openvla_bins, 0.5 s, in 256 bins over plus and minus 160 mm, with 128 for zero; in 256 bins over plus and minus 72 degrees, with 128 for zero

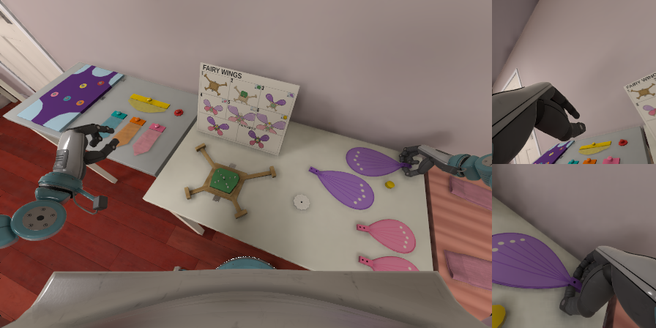R 553 7 664, -34 43 84, 14 -85 50, 11, tips 17 28 106, 18 64 108, 6 43 74. L -346 -70 477, 19 -40 90, 18 91 37, 4, tips 15 -33 124, 15 -60 126, 6 -44 74. Base. Head 0 60. Camera 574, 0 -50 -87

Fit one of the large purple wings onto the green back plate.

128 128 128 128 128 128 9 129 130 128 129 125 128 128 128 128 128 128 128 128 128 128 10 128 128 128 128 128 128 128 128 128 128 128 128 128 128
